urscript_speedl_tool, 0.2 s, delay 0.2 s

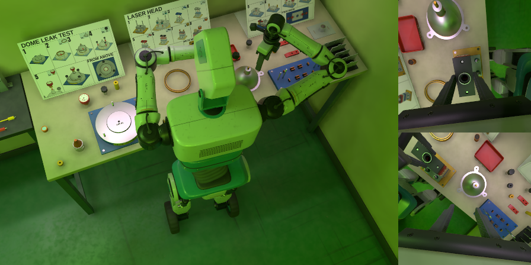R 355 1395 1006, 0 100 0, 58 0 82, 62. L 141 1501 957, 0 100 0, 38 0 -93, 50. Base. Camera 2506, 4 91 42, 100 -5 0

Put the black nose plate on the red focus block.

speedl(in_tool([0.000, 0.000, 0.000, 0.00, 0.00, 0.00]), a=5) # right
rq_move(132) # right
speedl(in_tool([0.000, 0.000, 0.010, 0.00, 0.00, 0.00]), a=5) # left
rq_move(182) # left
set_base([0.000, 0.000, 0.00])
